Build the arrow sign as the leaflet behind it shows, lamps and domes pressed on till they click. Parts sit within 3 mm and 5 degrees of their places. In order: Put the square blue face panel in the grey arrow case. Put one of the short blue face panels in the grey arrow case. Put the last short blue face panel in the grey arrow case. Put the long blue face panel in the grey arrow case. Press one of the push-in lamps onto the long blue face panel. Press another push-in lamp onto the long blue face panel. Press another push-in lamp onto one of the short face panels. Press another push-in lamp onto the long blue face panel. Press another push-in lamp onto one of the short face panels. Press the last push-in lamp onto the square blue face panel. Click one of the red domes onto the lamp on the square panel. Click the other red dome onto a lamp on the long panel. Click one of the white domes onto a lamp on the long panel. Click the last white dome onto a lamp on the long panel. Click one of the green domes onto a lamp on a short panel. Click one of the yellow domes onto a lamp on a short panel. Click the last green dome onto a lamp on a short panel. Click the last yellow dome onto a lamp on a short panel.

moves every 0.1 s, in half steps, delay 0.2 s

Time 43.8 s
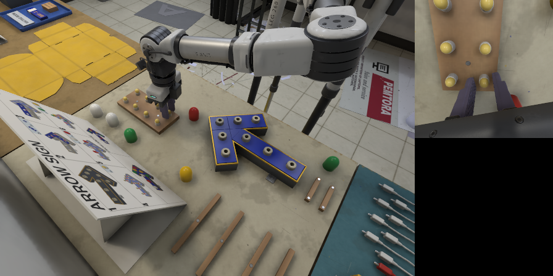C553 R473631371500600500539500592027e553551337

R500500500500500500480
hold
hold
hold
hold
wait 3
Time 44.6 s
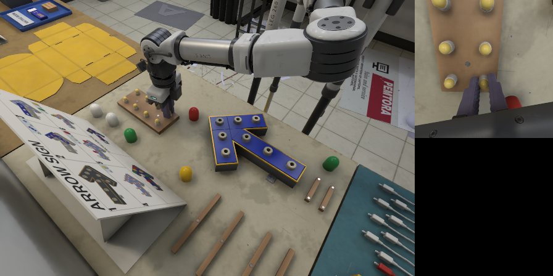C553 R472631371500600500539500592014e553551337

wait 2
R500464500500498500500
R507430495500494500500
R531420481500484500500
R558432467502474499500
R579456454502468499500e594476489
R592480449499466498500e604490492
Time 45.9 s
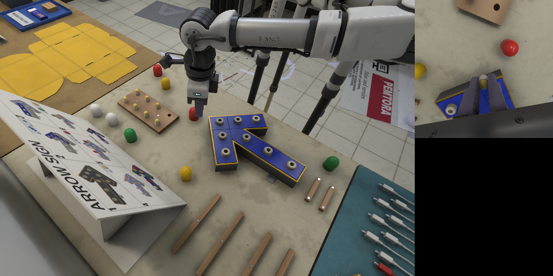C553 R505613352499600500498500600014e593539336

R595500446500466500500
R595500446500468500500
R597500445499468498500
R597500445499468498500
R594500444500468500500
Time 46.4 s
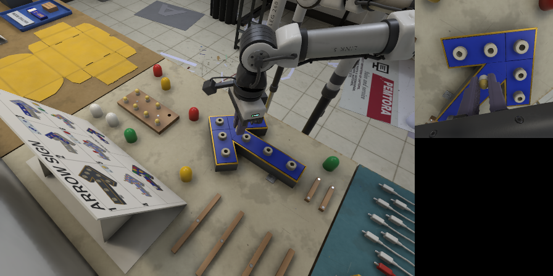C553 R529613339500600500470500595014e620537346

R594502444500468500500
R589506448499470498500e558508544
R568514461499478498500e540510532
R546520474500486500500e525510520
R523514487e512510508
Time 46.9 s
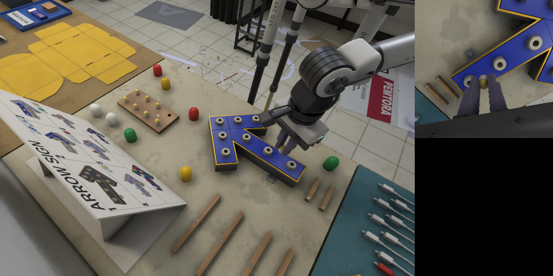C553 R555614325500600500443500582014e637538359

Re503506501
hold
hold
hold
R500506500
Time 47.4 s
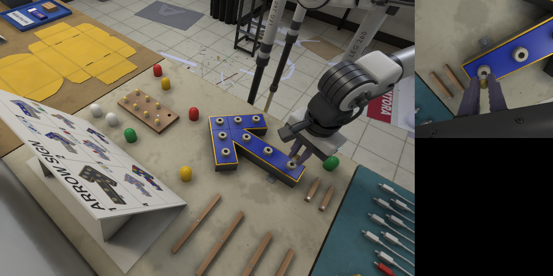C553 R559616322500600500440500580014e639539360

R500512500498498501500
R498514501
R500512500500500500500
R500514500
R500514500
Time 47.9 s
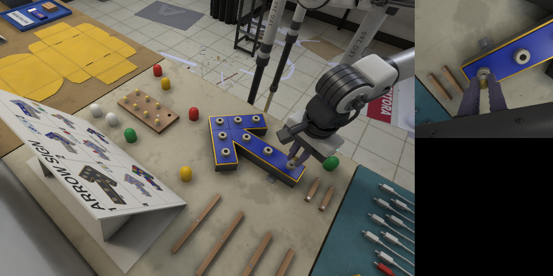C553 R559619322500600499440500580014e639541359

R500514500
R500514500
R500514500
R500518500
R500520500
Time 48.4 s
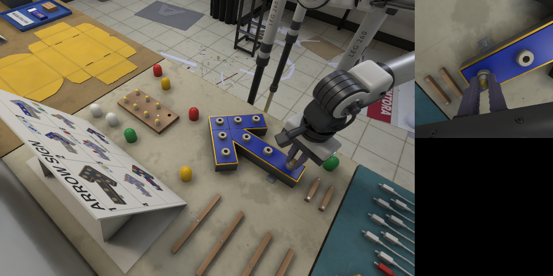C553 R559621322500600499440501580014e639542359

R498516501
R498506501
R498496501
R500494500
hold
hold
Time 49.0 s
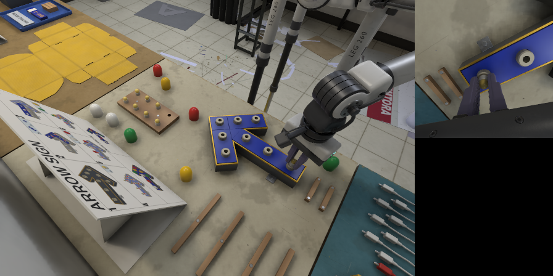C553 R559622322500600499440501580014e639542359

R498496501500500500511
R498498501
hold
hold
hold
hold
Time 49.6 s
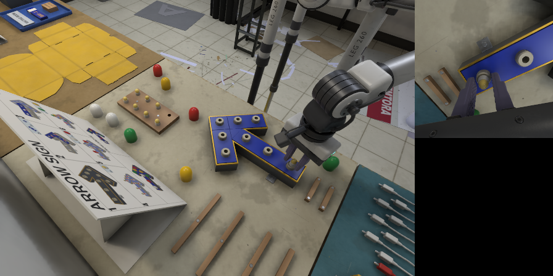C553 R559621322500600499440500580025e638542359

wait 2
R496468501
R487438505
R458438518
R426456531500500500503
R407476538
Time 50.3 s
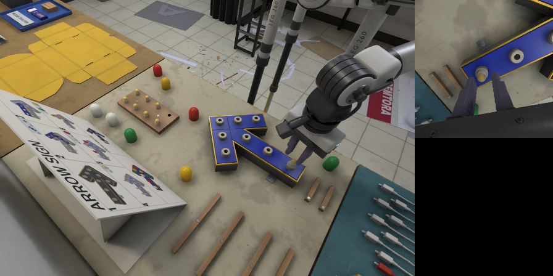C553 R555611324500600499440500580025e637536358

R404490539
R403496542
R403500542
R402502540
R402500540
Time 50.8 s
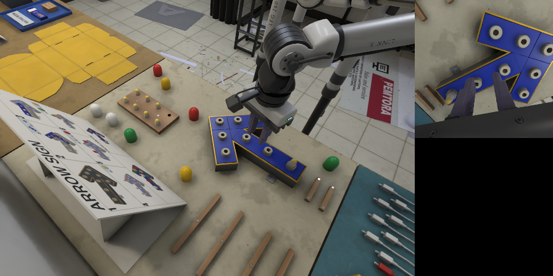C553 R526608336500600499440501580028e616533345

R402500540500500500500
R402500540
R403500542
R403500542
R402502540
